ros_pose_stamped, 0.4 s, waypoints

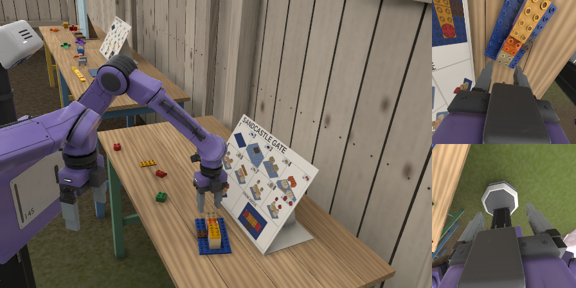R 341 -109 1011, 0 0 -100, 0 -100 0, 94. L 521 262 811, 0 0 -100, -75 -66 0, 48. Base. Camera 779 -699 1551, -22 86 -46, 96 28 6
right_pose: {position: {x: 0.3415, y: -0.1094, z: 1.0105}, orientation: {x: -1.000, y: 0.000, z: 0.000, w: 0.000}}
right_gripper: {position: 0.0940}
left_pose: {position: {x: 0.5209, y: 0.2624, z: 0.8113}, orientation: {x: -0.911, y: 0.412, z: -0.003, w: 0.000}}
left_gripper: {position: 0.0477}
base: {forward: 0.0000, left: 0.0000, turn_left: 0.000}

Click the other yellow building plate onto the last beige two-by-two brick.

right_pose: {position: {x: 0.3413, y: -0.1095, z: 1.0105}, orientation: {x: -1.000, y: 0.000, z: 0.000, w: 0.000}}
left_pose: {position: {x: 0.4199, y: 0.3751, z: 0.7827}, orientation: {x: -0.983, y: 0.183, z: -0.001, w: 0.002}}
